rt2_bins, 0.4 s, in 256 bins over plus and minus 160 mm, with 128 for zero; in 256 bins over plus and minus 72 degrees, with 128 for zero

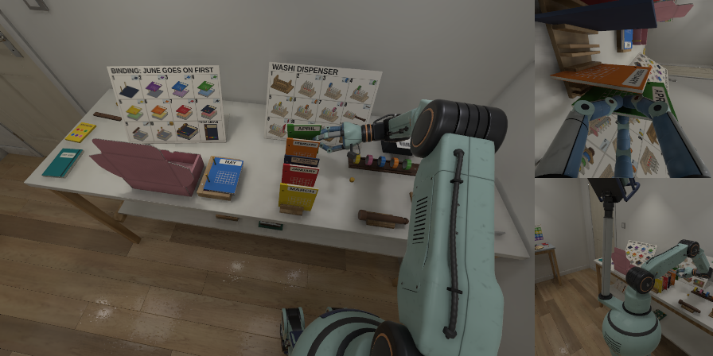R 603 28 135, 16 93 -35, 54 21 81, 4, tips 0 -9 145, 7 2 146, -12 6 147. Base. Head 0 56. Camera 43 209 726, 56 0 -83, -1 -100 0

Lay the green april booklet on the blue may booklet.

0 128 129 164 132 127 128 255 128 127 129 130 130 129 126 129 129 128 128 128 128 128
